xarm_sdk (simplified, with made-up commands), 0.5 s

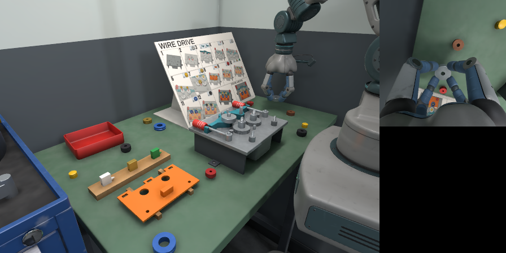R 361 -369 55, 0 0 -100, 52 85 0, 34, tips 0 -27 157, 27 0 157, 0 27 157, -26 0 157. Base. Camera 133 524 364, 52 -72 -45, -82 -58 -1
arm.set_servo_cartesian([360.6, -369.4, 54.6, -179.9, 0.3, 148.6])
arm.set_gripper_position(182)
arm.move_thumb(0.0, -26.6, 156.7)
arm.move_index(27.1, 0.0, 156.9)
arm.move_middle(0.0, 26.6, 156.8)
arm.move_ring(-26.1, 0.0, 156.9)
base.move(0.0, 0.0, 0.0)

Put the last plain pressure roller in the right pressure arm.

arm.set_servo_cartesian([365.3, -255.3, 106.1, -179.9, -0.1, 146.3])
arm.set_gripper_position(103)
arm.move_thumb(0.0, -17.3, 152.7)
arm.move_index(10.7, 0.0, 149.6)
arm.move_middle(0.0, 12.1, 150.4)
arm.move_ring(-11.6, 0.0, 150.6)
